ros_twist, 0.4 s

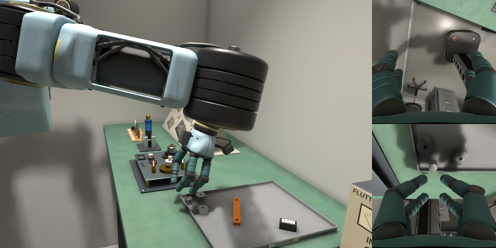R 373 -188 60, -37 8 -93, -24 -97 2, 20, tips 18 -18 131, 19 18 131, -19 18 131, -19 -18 131. L 281 382 273, 0 0 -100, 0 -100 0, 112, tips 19 66 131, 19 -66 131, -19 -66 131, -19 66 131. Base. Camera 11 -693 373, 57 78 -26, 81 -58 2

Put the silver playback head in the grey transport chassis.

right_twist: {linear: {x: 0.001, y: 0.000, z: -0.032}, angular: {x: 0.02, y: -0.01, z: -0.08}}
right_gripper: {position: 0.020}
right_thumb: {thumb_x: 0.000, thumb_y: 0.000, thumb_z: 0.000}
right_index: {index_x: 0.000, index_y: 0.000, index_z: 0.000}
right_middle: {middle_x: 0.000, middle_y: 0.000, middle_z: 0.000}
right_ring: {ring_x: 0.000, ring_y: 0.000, ring_z: 0.000}
left_twist: {linear: {x: 0.000, y: 0.000, z: 0.000}, angular: {x: 0.00, y: 0.00, z: 0.00}}
left_gripper: {position: 0.112}
left_thumb: {thumb_x: 0.000, thumb_y: 0.000, thumb_z: 0.000}
left_index: {index_x: 0.000, index_y: 0.000, index_z: 0.000}
left_middle: {middle_x: 0.000, middle_y: 0.000, middle_z: 0.000}
left_ring: {ring_x: 0.000, ring_y: 0.000, ring_z: 0.000}
cmd_vel: {linear: {x: 0.000, y: 0.000}, angular: {z: 0.000}}
